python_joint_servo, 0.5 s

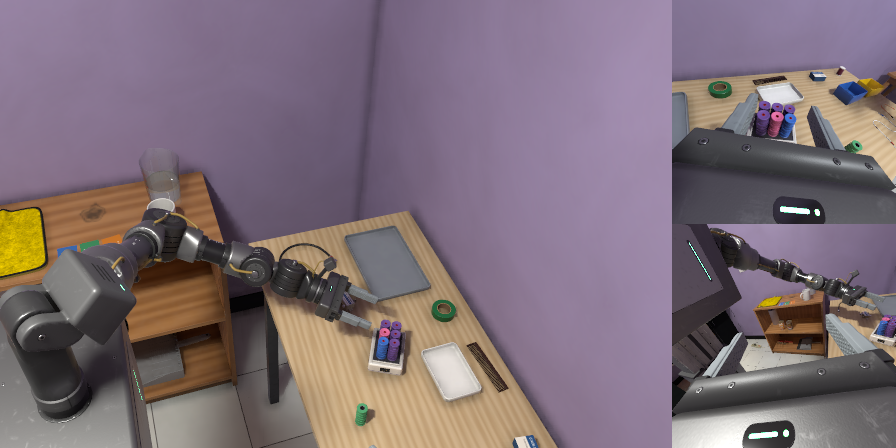R joints 51 46 -47 107 -52 47 -127, 428 -111 1139, -34 94 -8, 94 34 -2, 110. L joints 36 56 -60 90 0 4 -119, 654 328 959, 81 -53 -26, -55 -84 0, 70. Torso joints 809. Camera 202 -546 2156, 27 68 -68, 94 -33 5
right.servo_j([0.884, 0.795, -0.823, 1.869, -0.916, 0.815, -2.214])
right.gripper.move(0.110)
left.servo_j([0.631, 0.984, -1.046, 1.570, -0.004, 0.062, -2.069])
left.gripper.move(0.070)
torso.move(0.809)

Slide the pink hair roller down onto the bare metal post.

right.servo_j([0.885, 0.794, -0.824, 1.866, -0.917, 0.815, -2.215])
left.servo_j([0.668, 1.103, -1.049, 1.704, -0.135, -0.027, -1.993])
